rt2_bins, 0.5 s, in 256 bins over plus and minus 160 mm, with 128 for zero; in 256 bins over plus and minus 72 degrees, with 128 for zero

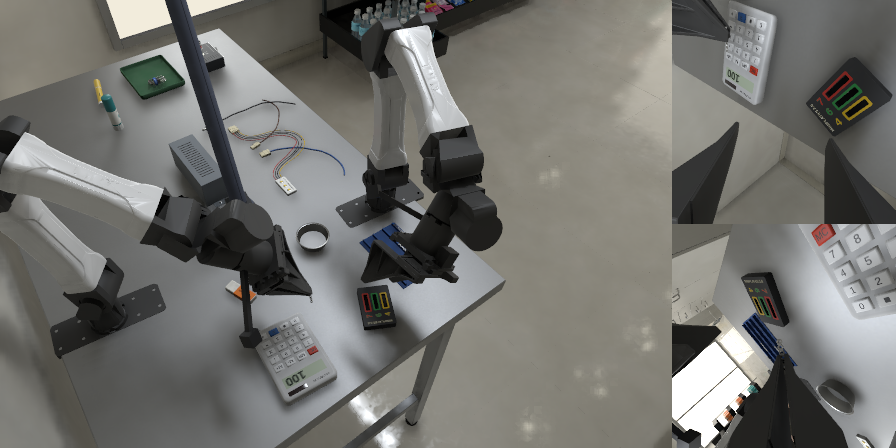R 246 20 100, 10 73 -68, -37 -61 -70, 3. L 294 140 120, 15 -60 -79, -3 79 -61, 75. Camera 670 -161 814, -56 32 -76, 49 87 0

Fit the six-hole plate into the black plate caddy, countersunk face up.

0 128 167 94 88 124 126 255 148 129 91 171 151 97 0
